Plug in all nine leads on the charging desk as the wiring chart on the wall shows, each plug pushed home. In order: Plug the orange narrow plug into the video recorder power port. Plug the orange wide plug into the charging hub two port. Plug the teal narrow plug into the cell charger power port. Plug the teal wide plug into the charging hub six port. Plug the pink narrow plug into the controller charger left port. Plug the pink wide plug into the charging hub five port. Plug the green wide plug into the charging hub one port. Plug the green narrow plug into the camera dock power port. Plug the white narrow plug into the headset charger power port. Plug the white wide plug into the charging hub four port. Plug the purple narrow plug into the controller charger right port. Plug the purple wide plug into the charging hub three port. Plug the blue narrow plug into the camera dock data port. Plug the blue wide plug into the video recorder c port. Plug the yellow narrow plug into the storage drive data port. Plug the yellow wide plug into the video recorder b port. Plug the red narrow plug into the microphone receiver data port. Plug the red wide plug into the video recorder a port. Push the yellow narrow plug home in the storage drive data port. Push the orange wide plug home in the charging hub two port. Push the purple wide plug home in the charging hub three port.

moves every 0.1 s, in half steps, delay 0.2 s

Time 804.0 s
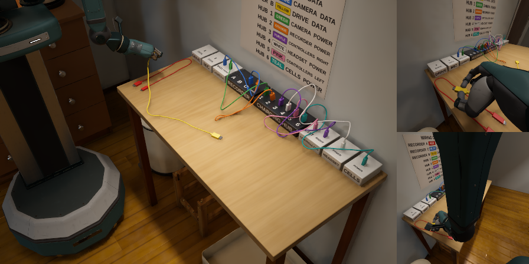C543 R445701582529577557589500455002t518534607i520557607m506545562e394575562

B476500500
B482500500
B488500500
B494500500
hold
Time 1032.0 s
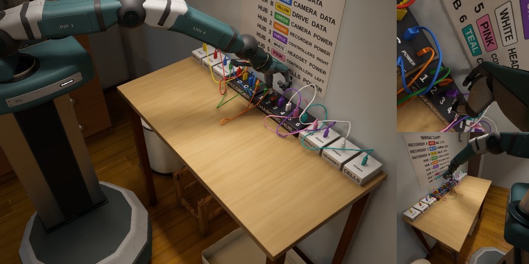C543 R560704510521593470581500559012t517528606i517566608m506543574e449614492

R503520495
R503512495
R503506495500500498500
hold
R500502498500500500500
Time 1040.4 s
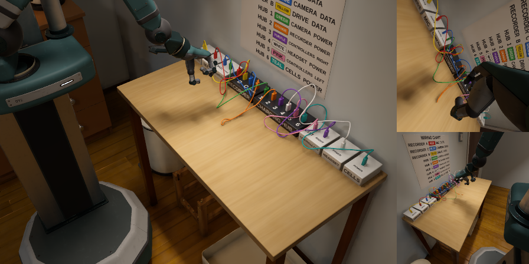C543 R497682507524593471577500564024t516520606i516574608m506543574e423555491

done
